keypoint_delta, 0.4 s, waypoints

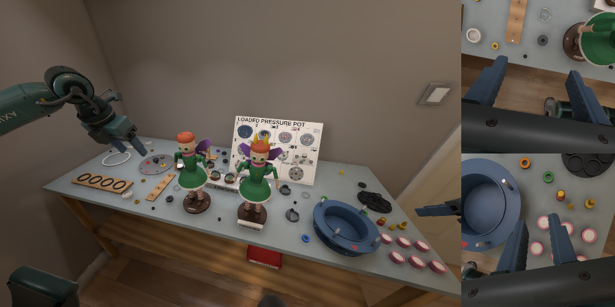R 533 355 265, -12 85 52, 97 0 23, 24. L -303 247 404, 10 94 33, 97 -1 -26, 67. Base. Camera 1285, 0 54 84, 100 0 0

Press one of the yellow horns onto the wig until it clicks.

R552599523498504492497505495 L489508501496502500495502495 B500500500
